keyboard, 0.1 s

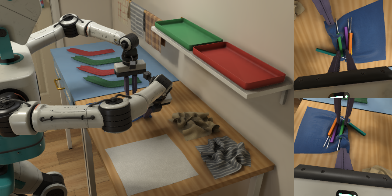R -2 756 1175, -22 82 53, 92 0 39, 0. L -69 733 1282, 0 100 0, -94 0 -33, 19. Base. Camera 1554, 0 50 87, 100 0 0

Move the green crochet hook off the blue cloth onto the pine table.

R> r3 w2 z5 L> d1 w1
